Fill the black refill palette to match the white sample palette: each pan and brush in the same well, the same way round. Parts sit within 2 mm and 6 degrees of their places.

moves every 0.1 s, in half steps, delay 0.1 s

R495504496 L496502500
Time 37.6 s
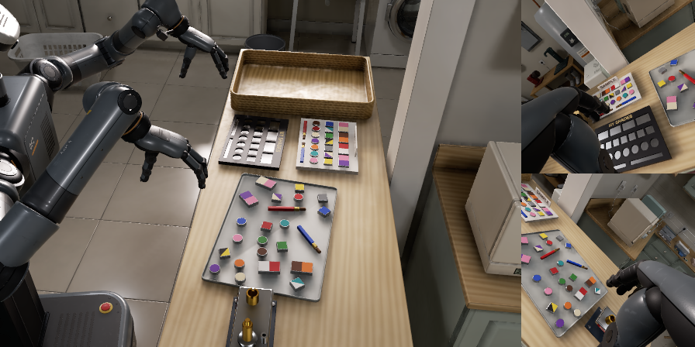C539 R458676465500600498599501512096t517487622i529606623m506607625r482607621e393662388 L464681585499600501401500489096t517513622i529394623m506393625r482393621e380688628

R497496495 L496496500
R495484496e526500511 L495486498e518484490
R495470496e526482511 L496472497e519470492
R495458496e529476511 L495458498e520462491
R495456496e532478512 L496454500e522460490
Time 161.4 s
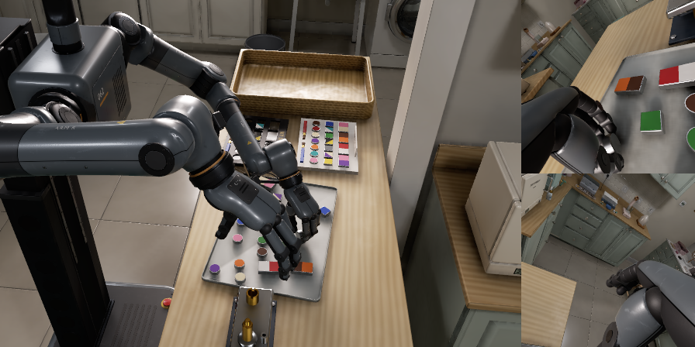C539 R504645389500600500592500460096t517487622i529606623m506607625r482607621e394611399 L533752497503600497437505578021t516475624i525432625m506443625r487460567e466690591

Lt501496499i500502499m500502498
Lt501492498i500504499m500502498r500500498
Lt500497500i500502500m500502500r500500501
Lt500497500i500502500m500502500r500500499
Lt501495499i500504499m500503499r500500498
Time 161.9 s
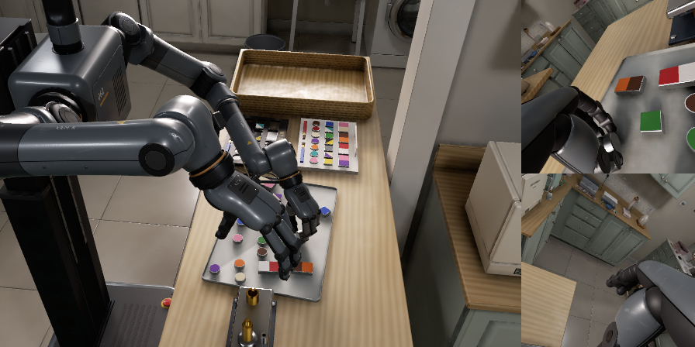C539 R504645389500600500592500460096t517487622i529606623m506607625r482607621e394611399 L533752497503600497437505578016t517472623i525432625m506448624r487460566e466690591

Lm500502499
Li500504499r500500497
Lt500496499r500500497
Li500505499
Lr500499498
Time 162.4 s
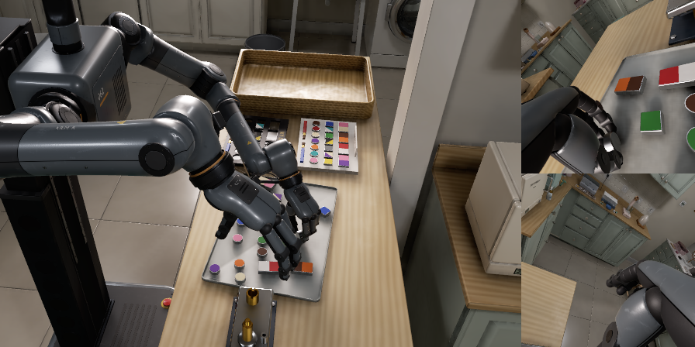C539 R504645389500600500592500460096t517487622i529606623m506607625r482607621e394611399 L533752497503600497437505578014t517472623i525432625m506450623r487460562e466690591

hold
hold
L500498500
L500496500501500497500
L497494499506500485500
L495496498512500473500
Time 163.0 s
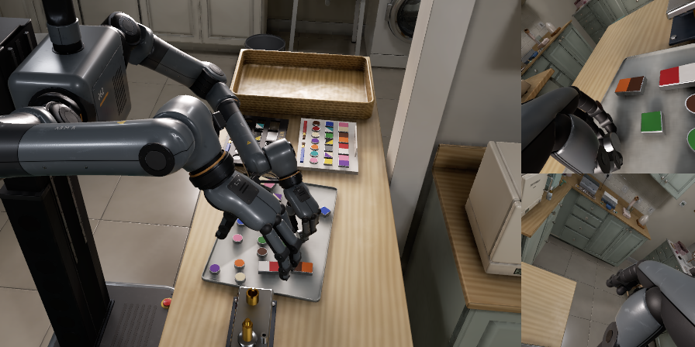C539 R504645389500600500592500460096t517487622i529606623m506607625r482607621e394611399 L533751497505600498437505578014t516472623i525433625m506450623r487459561e466690591

L492498498515500469500
L494498497516500466500t501494499r500500499
L494502497516500466500
L494502497516500466500i500505499r500499498e485520493
L494502497516500466500t501494499
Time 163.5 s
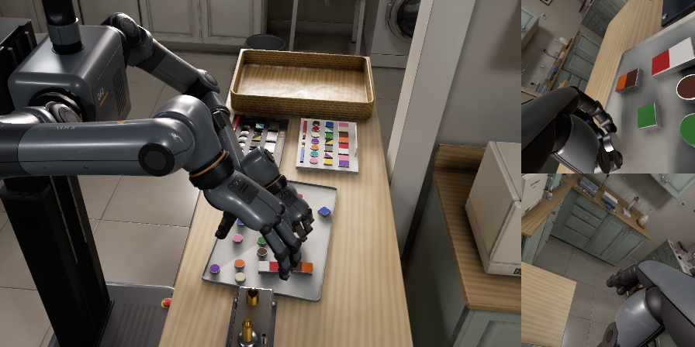C539 R504645389500600500592500460096t517487622i529606623m506607625r482607621e394611399 L532751497535593511440513579014t516472623i525433625m506450623r487459560e461696590

L492502498516500466500t501495499
L493504499515500469500t501494499
L495504498514500472500
L496504497512500475500
L497506499508500482500
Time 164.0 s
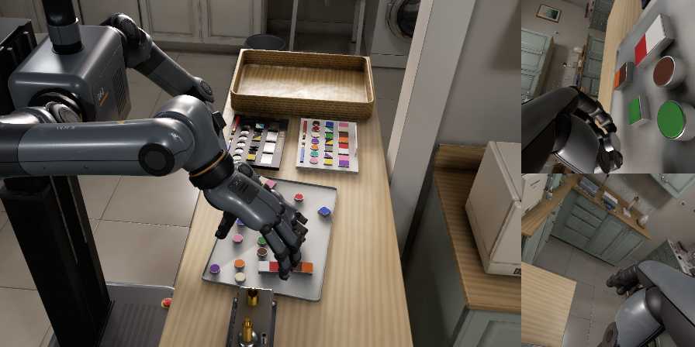C539 R504645389500600500592500460096t517487622i529606623m506607625r482607621e394611399 L532751496560577523445519581014t516471623i525432625m506450623r487458559e457701587

L498506501504500491500
L500504500t501496499i500504499
Lt500499500i500501500
Lt500501500i500499500m500499500
Lt500501500i500499500m500498500
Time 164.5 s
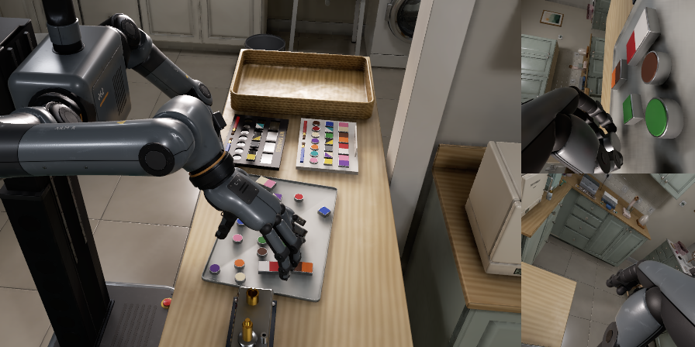C539 R504645389500600500592500460096t517487622i529606623m506607625r482607621e394611399 L532752496565572525446520582015t516472624i525432625m506450623r487458559e456703586

Lt500502500i500498500m500497500
Lt500502500i500498500m500497500
Lt500505500i501495500m500492501r500500501
Lt500509500i501490500m500482501r500501504
Lt500507500i501493500m500481501r500501505
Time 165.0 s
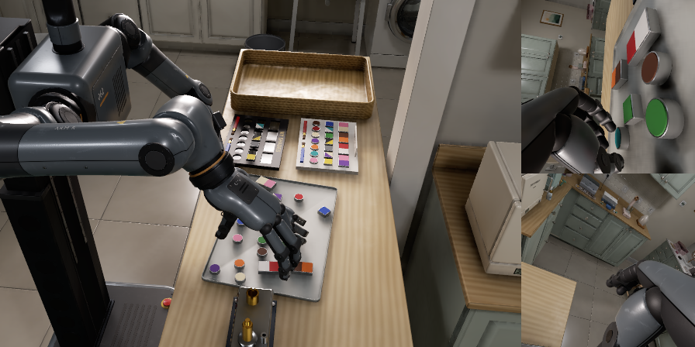C539 R504645389500600500592500460096t517487622i529606623m506607625r482607621e394611399 L532752496564572525446520582025t516476624i526427625m506443624r487458559e456702586

Lt500503500i500498500r500501505
Li500502500m500494500r500501504
Li500504500r500501503
Lm500499500
hold
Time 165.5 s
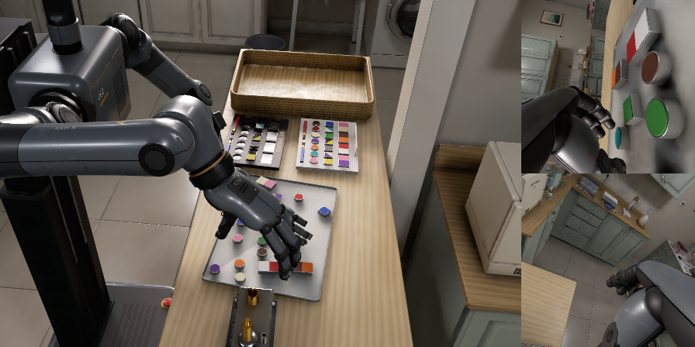C539 R504645389500600500592500460096t517487622i529606623m506607625r482607621e394611399 L532752496564572525446520582039t516481624i526425625m506426624r487460566e456702586

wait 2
L500498500
L498488501
L500476500499500503500
L503468501493500515500
L506466503487500530500
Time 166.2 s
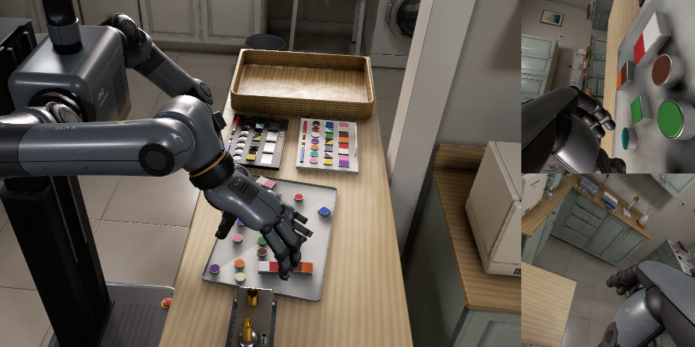C539 R504645389500600500592500460096t517487622i529606623m506607625r482607621e394611399 L532748496563574524446519582039t516481624i526426625m506426624r487460566e456702587

L509468504481500540500e527468520
L508472502478500546500
L509480504477500549500
L509486504475500550500
L508494502479500548500
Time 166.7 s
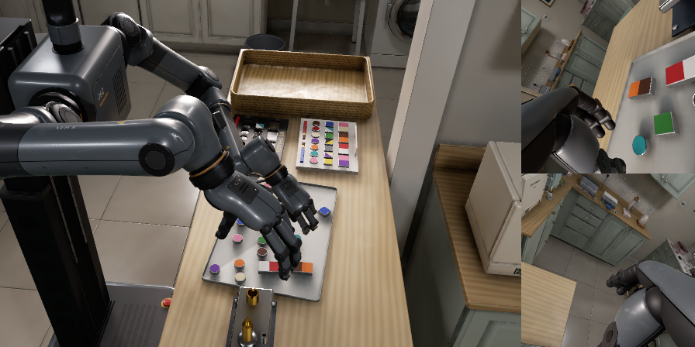C539 R504645389500600500592500460096t517487622i529606623m506607625r482607621e394611399 L533742497528596508439511579039t516481624i526426625m506426624r487460566e463694591

L506500503482500542500
L504500503488500525500
hold
L498500501498500501500
hold
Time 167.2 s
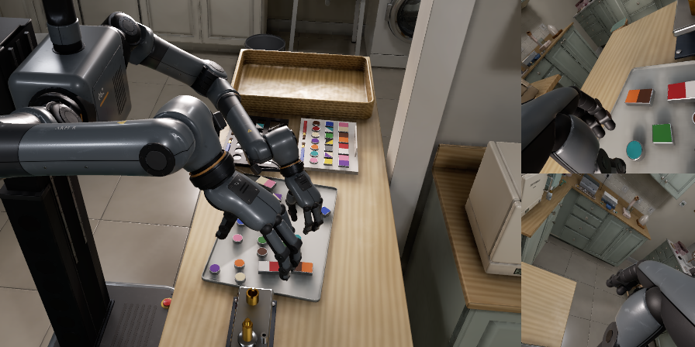C539 R504645389500600500592500460096t517487622i529606623m506607625r482607621e394611399 L533742497504600497438505578039t516481624i526426625m506426624r487460566e467689592

L499498498500498500500i500501500
L499492498500490500500t501495499i500503499m500502499
L496488497500480500500t500499500i500501500m500501500
L494490497500468500500
L492494493500458500500
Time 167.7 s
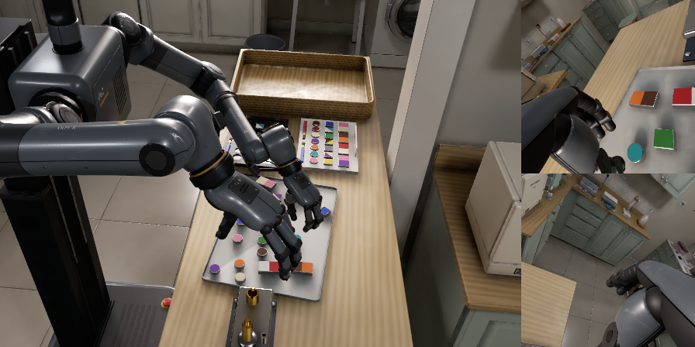C539 R504645389500600500592500460096t517487622i529606623m506607625r482607621e394611399 L533740497504600497429505571035t517479623i526427625m506427624r487460566e466690592

L492500493500454500500e488526474
L492504493500454500500
L493510492500460500500
L494514494500468500500
L496518497502482499500
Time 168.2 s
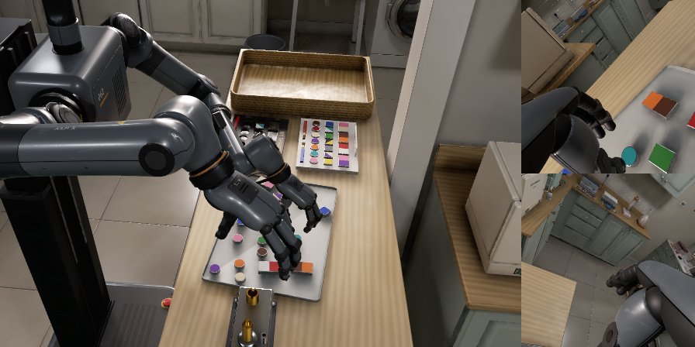C539 R504645389500600500592500460096t517487622i529606623m506607625r482607621e394611399 L531741495504600498407505538037t516480624i526427625m506427624r487460566e462697585

L498520501
L498514501
hold
hold
hold
L500520500
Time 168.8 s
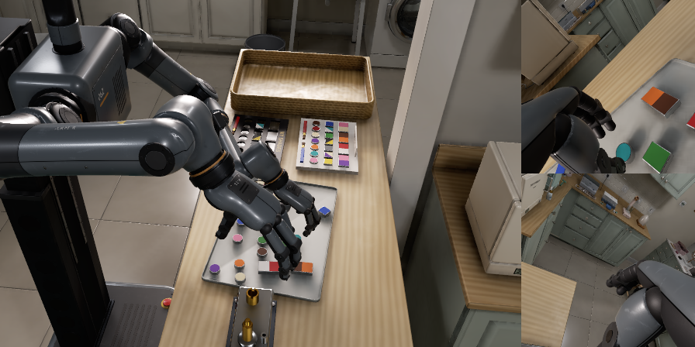C539 R504645389500600500592500460096t517487622i529606623m506607625r482607621e394611399 L530744495505600499406505533037t516480624i526427625m506427624r487460566e460699583

L502538499t500498500i500502500m500502500
L502540499t501496500
L500532500t500498500i500503500
L498520501t500495500i499506500m500505500
L498508501
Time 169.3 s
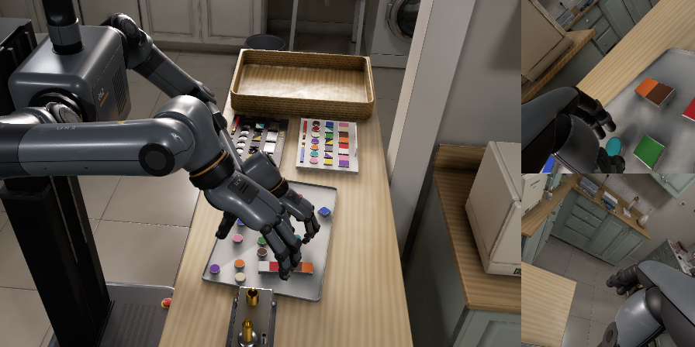C539 R504645389500600500592500460096t517487622i529606623m506607625r482607621e394611399 L531752494505600499406505533032t517477624i526429625m506428624r487460566e459701581

L500502500t500495500i499506500m500505500
Lt500496500i499506500m500505500
Lt500498500i500502500m500505500
Lt500501500m500505500
Lt501495499i500504499m500501499
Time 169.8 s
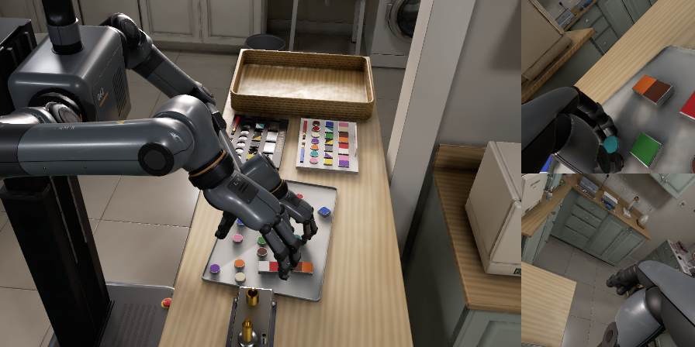C539 R504645389500600500592500460096t517487622i529606623m506607625r482607621e394611399 L531753494505600499406505533022t516474624i525436625m506435625r487460566e459701581

Lt501491498i500506499m500501499r500500497
L499500503
L501486502m500502499r500500497
L499470503m500503499r500500497
L493450515498498501500r500500497e506488524
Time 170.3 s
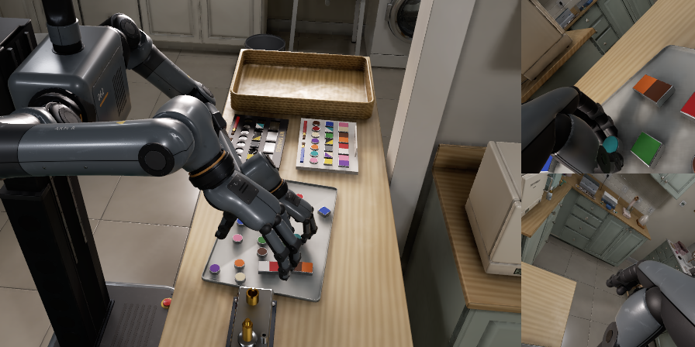C539 R504645389500600500592500460096t517487622i529606623m506607625r482607621e394611399 L531752495505600499406505533021t516474624i525436625m506435625r487460563e459701581

L483442536499494503500e500488541
L470452571499488503500r500499498e480498563
L456470599499482503500e458506582
L452486613499480503500e443506588
L452496615499480503500r500499498e435500586
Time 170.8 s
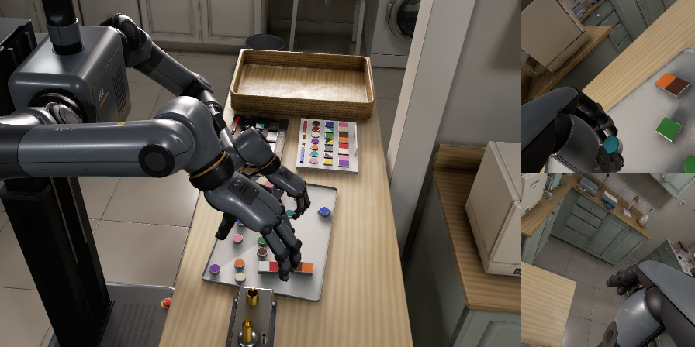C539 R504645389500600500592500460096t517487622i529606623m506607625r482607621e394611399 L524740509504600498403504525021t516474624i525436625m506436624r487459560e455700595

L451500614499480503500e430494584
L451500614499480503500e426486582
L451502614500478504500e424478578
L451502614500478504500e422468575
L451500614501480502500e419458572
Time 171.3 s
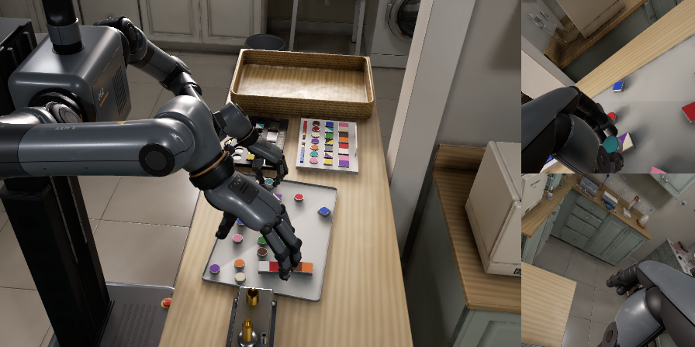C539 R504645389500600500592500460096t517487622i529606623m506607625r482607621e394611399 L511739540502600497400502505021t516474624i525436625m506436624r487458558e435698618

L451500614501480502500e416448567
L451500614500480504500e416436562
L451502614500480504500e417424557
L451504614499480503500
L452510608501480502500
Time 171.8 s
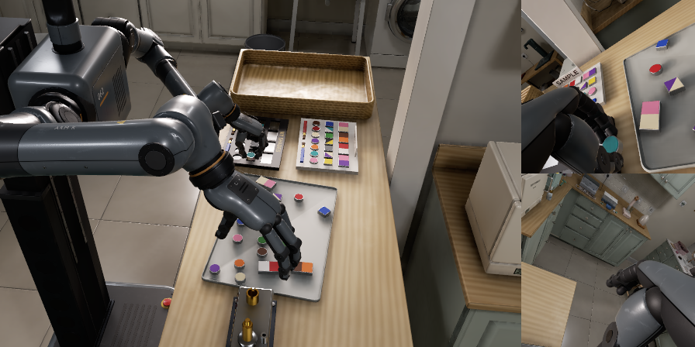C539 R504645389500600500592500460096t517487622i529606623m506607625r482607621e394611399 L497740571500600496401499486021t516474624i525436625m506436624r487458558e412682636

L461524587502484504500
L471538564501488502500
L485540535
L495532512
L501518502
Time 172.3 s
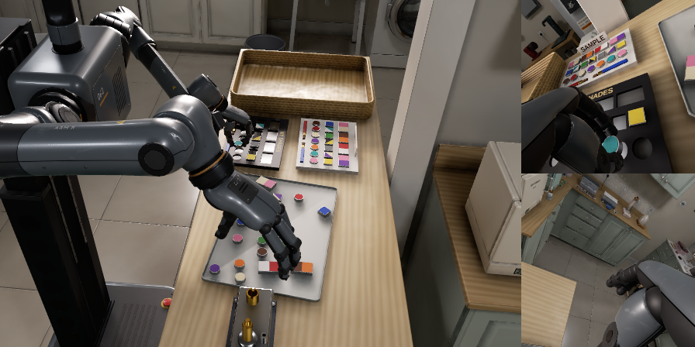C539 R504645389500600500592500460096t517487622i529606623m506607625r482607621e394611399 L488747592499600495404498474021t516474624i525436625m506436624r487458558e397670641

L500506500501500502500
L500500500
hold
hold
L502502499499498498500
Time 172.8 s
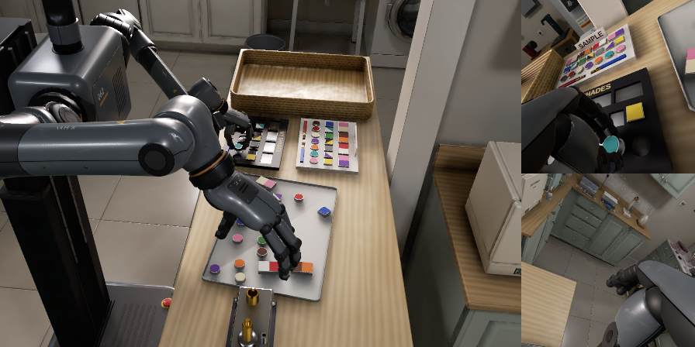C539 R504645389500600500592500460096t517487622i529606623m506607625r482607621e394611399 L488749592498600496404497474021t516474624i525436625m506436624r487458558e397672640

L502506499
L502508499499500498500
L503506501e503498501
L502504504
L503504505t501494499i500504499m500502500
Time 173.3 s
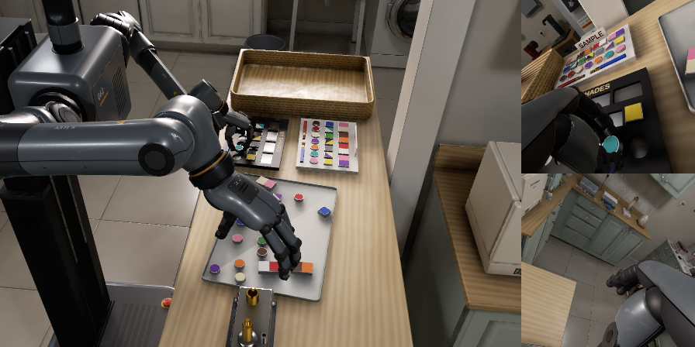C539 R504645389500600500592500460096t517487622i529606623m506607625r482607621e394611399 L489750592499600495404498473021t516474624i525436625m506436624r487458558e397673640

L501504502504500500500t500498500i500501500m500501500
L501502497508500502500t500501500i500499500m500499500
Lt500501500i500498500m500498500
Lt500501500i500497500m500498500
Lt500502500i500497500m500497500
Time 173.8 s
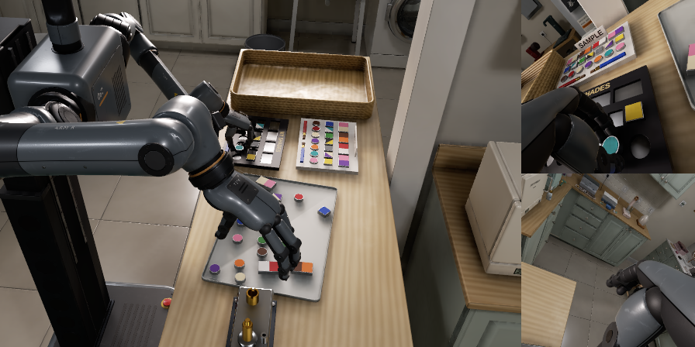C539 R504645389500600500592500460096t517487622i529606623m506607625r482607621e394611399 L489751592499600499404498473024t516476624i525436625m506434625r487458558e398674639

Lt500505500i501492500m500494500r500500501
Li501489500r500501505
Lt501501500i501490500
Li501493500r500501506
L501498502r500501504
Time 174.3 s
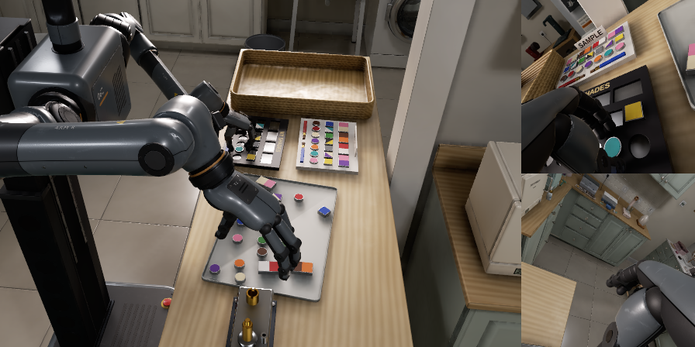C539 R504645389500600500592500460096t517487622i529606623m506607625r482607621e394611399 L489751592498600499404498473036t516479624i526426625m506428625r487459562e398674639

L500488500r500500503
L500478500i500503500r500500502
L500484500i500504500
L500494500i500504500
hold
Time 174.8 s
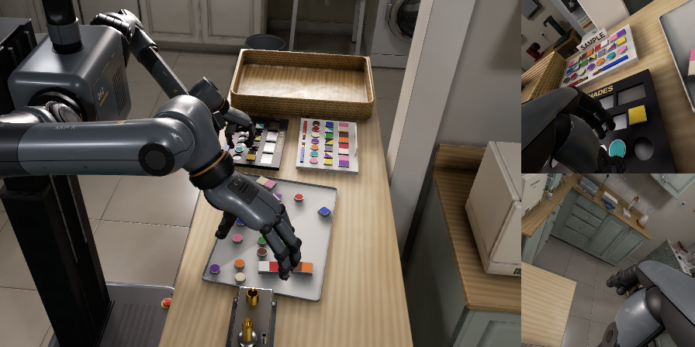C539 R504645389500600500592500460096t517487622i529606623m506607625r482607621e394611399 L489748592498600499404498473035t517479624i526427625m506428625r487460567e398672640

hold
L502476492t500501500i500499500m500499500
L507456476
L518460438501504497500
L530474401501506497500
L538486381e584592458
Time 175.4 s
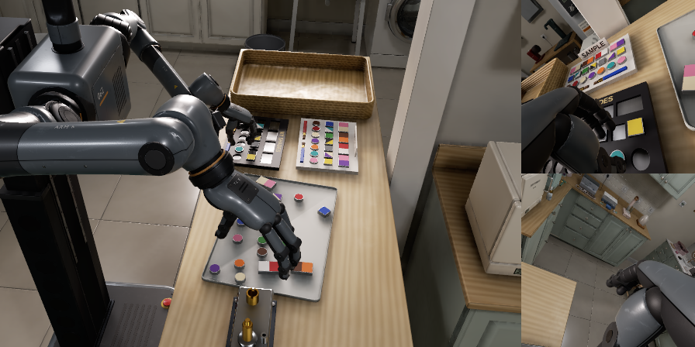C539 R504645390500600500592500460096t517487622i529606623m506607625r482607621e394611399 L491741586499600499403499474036t517479624i526427625m506427625r487460567e402674640

L538494379499506498500e588592440
L538498379499506498500e586586428
L536500378501506497500e586574419
L536500378501506497500e584558413
L537500380499506498500e581546410
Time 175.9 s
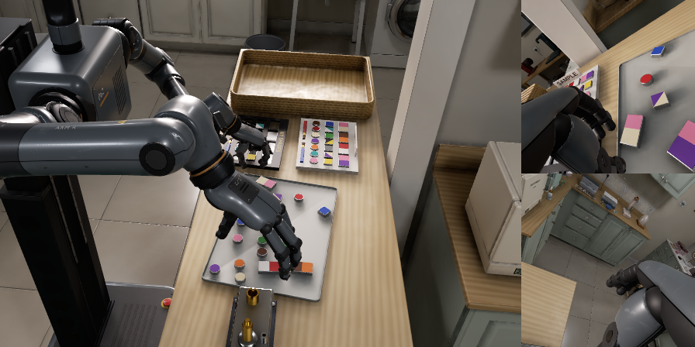C539 R504645389500600500592500460096t517487622i529606623m506607625r482607621e394611399 L501739553501600500402501479036t517479624i526427625m506427625r487460567e425698623

L537500380499506498500e574534407
L537500380499506498500e570524402
L537498380499506498500e564514401
L537498380501506497500e559504399
L537500380500506496500e554496399
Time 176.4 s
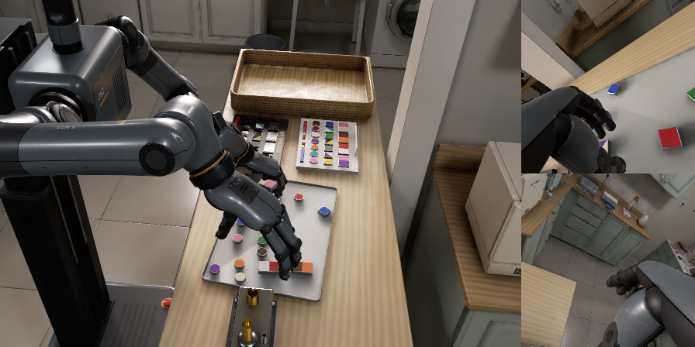C539 R504645389500600500592500460096t517487622i529606623m506607625r482607621e394611399 L512739519503600501401503485036t517479624i526427625m506427625r487460567e446706596

L536502382498506496500e546488402
L532506396499506498500
L526510418499506498500
L515518453
L506524485
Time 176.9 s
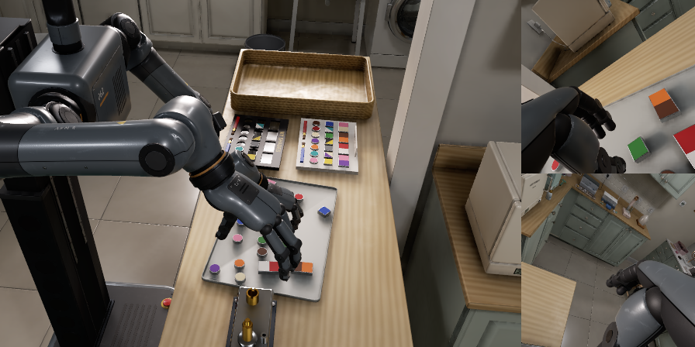C539 R504645389500600500592500460096t517487622i529606623m506607625r482607621e394611399 L521740490505600502401505490036t517479624i526427625m506427625r487460567e457703570

L503518501
hold
hold
hold
L497520499
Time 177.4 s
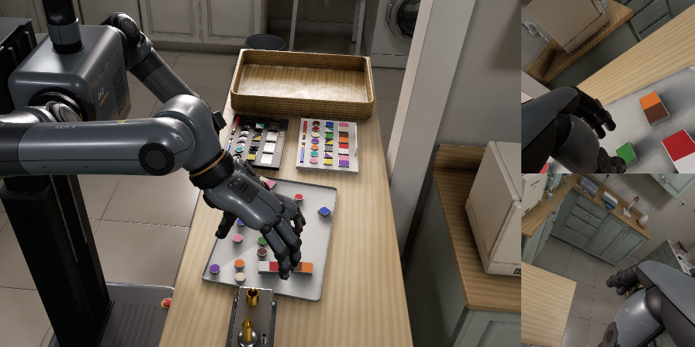C539 R504645389500600500592500460096t517487622i529606623m506607625r482607621e394611399 L521744488505600501401505490036t517479624i526427625m506427625r487460567e457703568

L496540500498500501500t500498500i500501500m500501500
L496544502t500494499i500503499m500502499r500500499
L498534501t500497500i500503500m500503500r500501500
L500518500t500495500i500505500m500505500r500500501
L500508500t500496500r500500501
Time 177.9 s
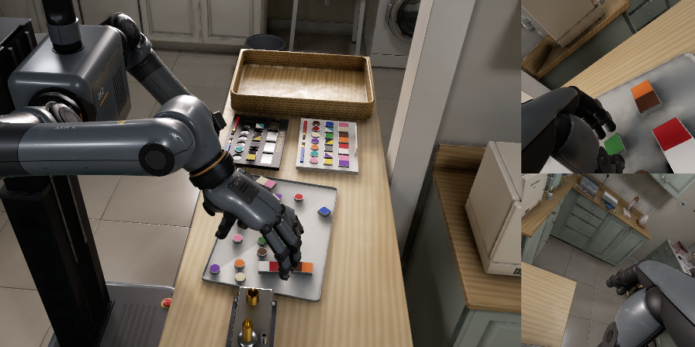C539 R504645389500600500592500460096t517487622i529606623m506607625r482607621e394611399 L521752488505600500401505490030t517476623i526429624m506429624r487460566e455705568

Lt500495500i500505500m500505500
Lt500499500i500501500m500501500
Lt500496499i500502499m500502499r500500499
Lt501493498i500503499m500503498r500500497
hold
Li500504499m500504499r500500497
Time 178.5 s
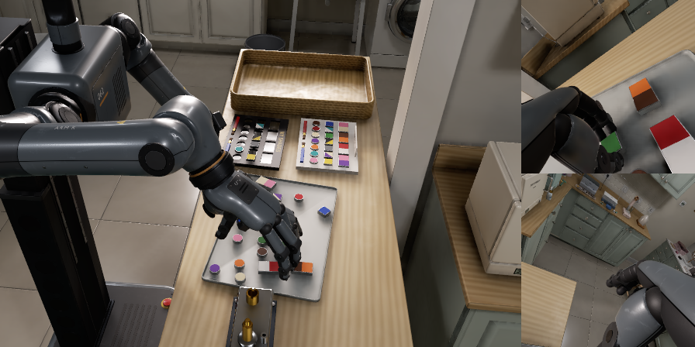C539 R504645389500600500592500460096t517487622i529606623m506607625r482607621e394611399 L521753487505600500401505490024t517473624i525432624m506432624r487460565e455705567

Lr500500497
L501486502r500500497
L502470504500502500500e510494510
L503452519r500500497e513492525
L509442541500502500500e509492541
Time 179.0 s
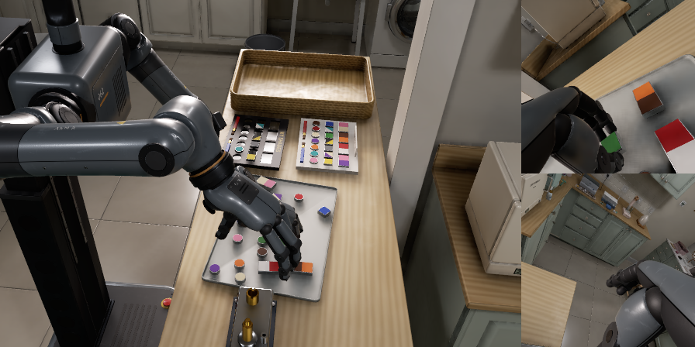C539 R504645389500600500592500460096t517487622i529606623m506607625r482607621e394611399 L521749488505600500400505491024t517473623i525433624m506433624r487460561e456704568

L515452578498504501500e499496569
L518472609499506503500t500493499r500499499e489496593
L516488621499506503500e478494601
L513496623499506503500e469490601
L508500623499506503500r500499499e463486600
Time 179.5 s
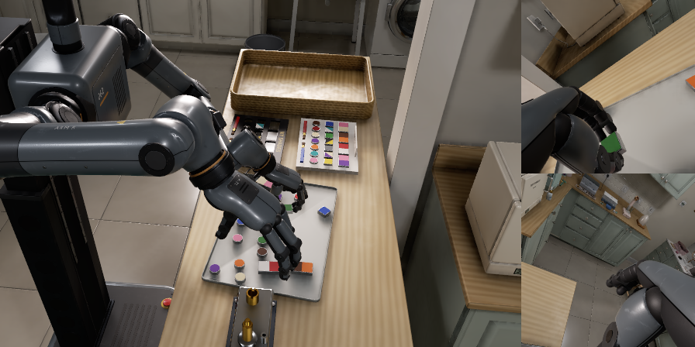C539 R504645390500600500592500460096t517487622i529606623m506607625r482607621e394611399 L525740514503600499400503496024t517474624i525433624m506433624r487459559e454703589

L506500622501506502500e458480598
L499500624501506502500e452472595
L494500622499506503500e445464592
L489500622499508503500
L485500622499508503500
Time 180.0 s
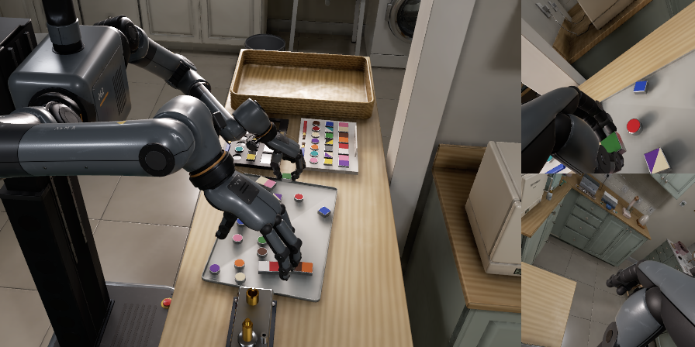C539 R504645389500600500592500460096t517487622i529606623m506607625r482607621e394611399 L525740547501600498400501502024t517474624i525433624m506433624r487458558e442696615

L479500621499506503500
L475500621499506503500e436430571
L471500618499506503500e437420564
L467500619499506503500e437412555
L461500617499506503500e441402546
